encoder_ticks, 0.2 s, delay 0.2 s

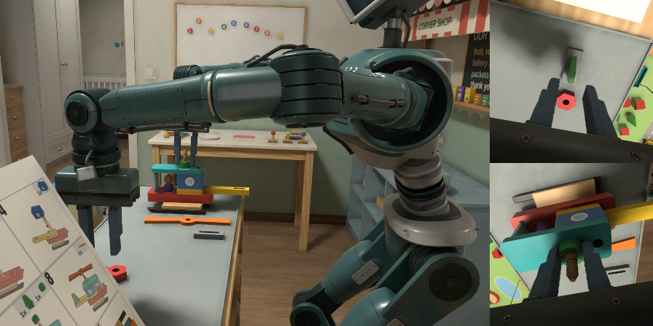R joints 95 18 -94 82 -80 78 147, 501 -8 134, 0 19 -98, -99 -11 -2, 27. L joints 104 59 -113 75 -80 81 -72, 513 434 103, 0 -1 -100, 100 8 -1, 30. Torso joints 327. Base. Camera 228 1005 391, 11 -96 -24, -99 -13 3
3126,2256,979,2979,1138,2941,3716,27,3227,2721,759,2901,1142,2969,1233,30,327,0,0,2048

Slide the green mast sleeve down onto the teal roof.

3124,2256,979,2980,1137,2939,3710,38,3227,2722,759,2901,1141,2969,1233,30,327,0,0,2048
